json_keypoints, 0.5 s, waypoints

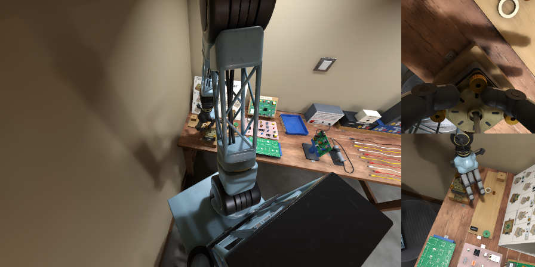R 500 -153 117, 0 0 -100, 6 -100 0, 23, tips 0 -22 158, 30 121 161, 0 24 162, -30 124 157. Base. Camera 5 166 834, 53 -29 -80, -49 -87 0
{"arm": {"points": [499.7, -152.8, 237.5, 498.7, -132.0, 117.4, 501.4, -174.5, 117.6], "thumb": [0.0, -21.6, 158.0], "index": [30.3, 120.6, 160.6], "middle": [0.0, 24.2, 161.5], "ring": [-30.3, 124.4, 157.1]}, "base": [0.0, 0.0, 0.000]}

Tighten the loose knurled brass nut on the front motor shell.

{"arm": {"points": [506.8, -172.1, 237.2, 505.8, -153.7, 117.2, 508.1, -191.3, 117.3], "thumb": [0.0, -21.7, 158.1], "index": [30.3, 123.8, 157.5], "middle": [0.0, 19.3, 159.4], "ring": [-30.3, 124.3, 157.6]}, "base": [-0.2, 0.0, 0.000]}
